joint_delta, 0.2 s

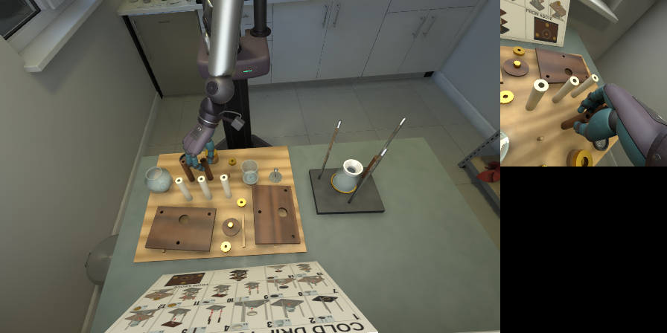R joints -24 38 -27 113 -55 16 107, 533 -63 100, 0 0 -100, 65 -76 0, 16, tips 17 32 125, 22 65 126, 4 63 126, -10 40 66, -21 39 60. Torso joints 762. Base. Camera 955 91 662, -58 -2 -82, 4 100 -5

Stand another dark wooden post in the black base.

R500500500500500500500495t500501500i499496499m501494498r500499500l500499500
